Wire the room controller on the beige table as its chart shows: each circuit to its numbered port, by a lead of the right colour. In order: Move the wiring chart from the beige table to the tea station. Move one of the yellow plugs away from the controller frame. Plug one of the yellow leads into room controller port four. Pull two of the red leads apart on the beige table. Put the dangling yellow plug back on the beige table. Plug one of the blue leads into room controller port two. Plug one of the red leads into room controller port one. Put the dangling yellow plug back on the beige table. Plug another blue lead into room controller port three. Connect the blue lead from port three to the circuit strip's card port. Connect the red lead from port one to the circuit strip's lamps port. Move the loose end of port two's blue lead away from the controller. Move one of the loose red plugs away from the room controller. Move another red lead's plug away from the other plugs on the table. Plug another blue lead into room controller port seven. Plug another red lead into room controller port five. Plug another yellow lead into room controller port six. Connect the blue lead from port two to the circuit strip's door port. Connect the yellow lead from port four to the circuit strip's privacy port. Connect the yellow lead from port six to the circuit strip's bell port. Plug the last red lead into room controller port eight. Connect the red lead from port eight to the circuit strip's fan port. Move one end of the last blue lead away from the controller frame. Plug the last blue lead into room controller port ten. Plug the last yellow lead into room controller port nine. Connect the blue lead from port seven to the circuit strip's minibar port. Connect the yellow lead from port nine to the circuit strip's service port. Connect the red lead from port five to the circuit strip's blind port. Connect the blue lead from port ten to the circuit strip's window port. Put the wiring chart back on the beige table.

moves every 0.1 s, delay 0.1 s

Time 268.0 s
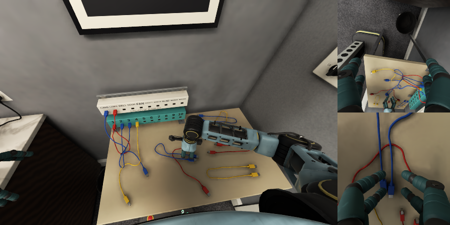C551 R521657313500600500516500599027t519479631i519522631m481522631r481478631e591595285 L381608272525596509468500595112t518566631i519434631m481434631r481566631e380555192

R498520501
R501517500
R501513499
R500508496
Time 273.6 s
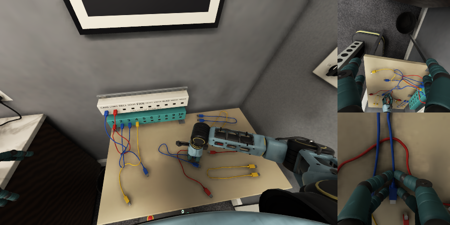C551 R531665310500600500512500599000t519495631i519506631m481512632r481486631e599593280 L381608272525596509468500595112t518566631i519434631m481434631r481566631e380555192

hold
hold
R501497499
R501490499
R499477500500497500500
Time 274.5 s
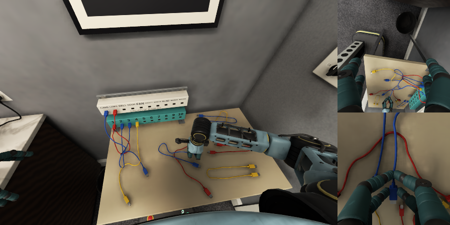C551 R528654312500600500500500600000t519495631i519505631m481512631r481487631e598590284 L381608272525596509468500595112t518566631i519434631m481434631r481566631e379555192

R476489519500461501500
R473488518500460500500e475495524
R471485516501459500500
R468481514501459499500
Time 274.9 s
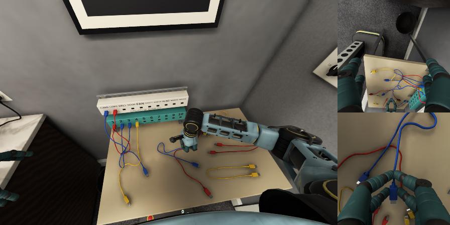C551 R520650318500600499455501589000t519495631i519505631m481512631r481487631e590589291 L381608272525596509468500595112t518566631i519434631m481434631r481566631e380555192

R467479512501459499500
R466482512502460499500
R466488512502460500500
R466495512502460500500
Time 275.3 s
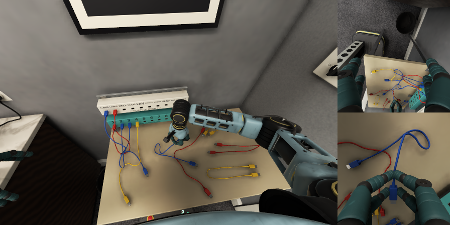C551 R508644323501600500418501558000t519495631i519505631m481512631r481487631e579587299 L381608272525596509468500595112t518566631i519434631m481434631r481566631e380555192

R467501512502459500500
R467506513502459500500
R468510516502461500500
R473512522502468501500
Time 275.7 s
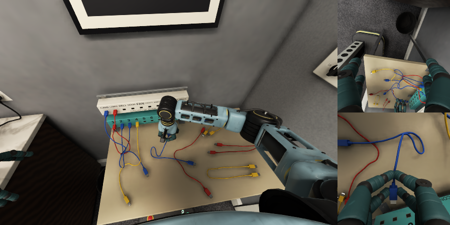C551 R496645328501600502401501512000t519495631i519505631m481512631r481487631e567585303 L381608272525596509468500595112t518566631i519434631m481434631r481566631e380555192

R479514527502477501500
R487512528502487501500
R493509525
R498505515
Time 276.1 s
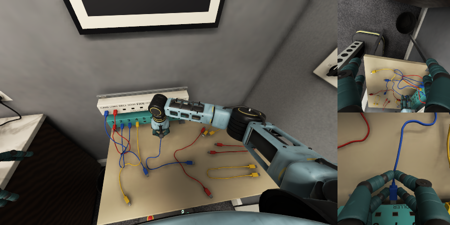C551 R489649337500600503401501486000t519495630i519505631m481512631r481487631e558584304 L381608272525596509468500595112t518566631i519434631m481434631r481566631e380555192

R501502507
hold
hold
hold
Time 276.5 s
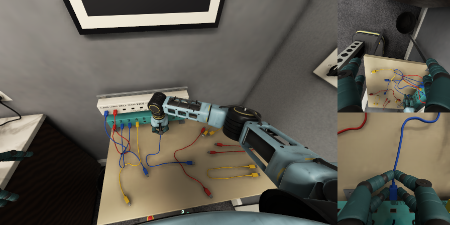C551 R489650340500600504401500485000t519495630i519505631m481512631r481487631e557584304 L381608272525596509468500595112t518566631i519434631m481434631r481566631e380555192

R500497504499499500500
R500495509
R500495511499499500500
R500497510
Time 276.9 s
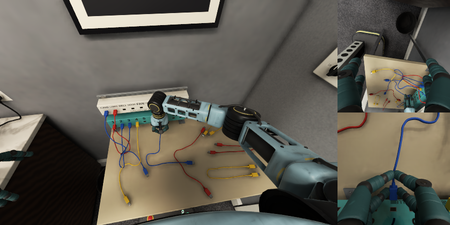C551 R488649342500600503401500485000t519495630i519505631m481512631r481487631e555583304 L381608272525596509468500595112t518566631i519434631m481434631r481566631e380555192

R500498507
R500499506
R500499505
R500500504
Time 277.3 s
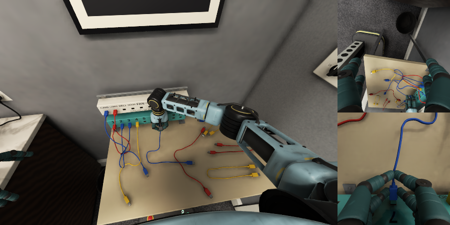C551 R488649344500600503401500484000t519495631i519505631m481512631r481487631e554583305 L381608272525596509468500595112t518566631i519434631m481434631r481566631e380555192

hold
R501499502
R501499501
hold
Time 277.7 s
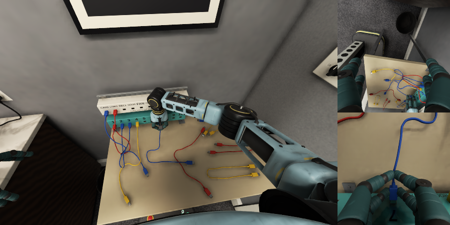C551 R488649346500600503401500484000t519495630i519505631m481512631r481487631e553582305 L381608272525596509468500595112t518566631i519434631m481434631r481566631e380555192

hold
R501500504
R500500507
R499499511
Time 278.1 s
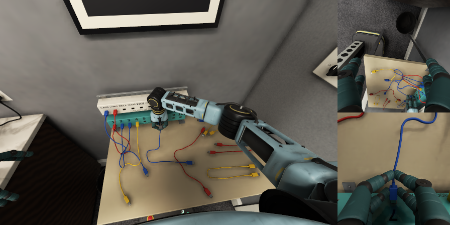C551 R488649346500600503401500484000t519495630i519505631m481512631r481487631e552582305 L381608272525596509468500595112t518566631i519434631m481434631r481566631e380555192

R499499512
R500500513
R500500511
R501500504
